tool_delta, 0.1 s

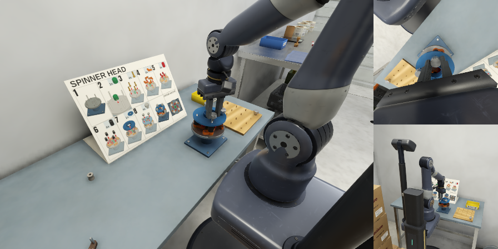R 100 345 529, 0 100 0, -91 0 -41, 24. Base. Camera 1314, 2 60 80, 100 -3 0

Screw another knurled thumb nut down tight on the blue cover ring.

R500500502500500500476 B500500500
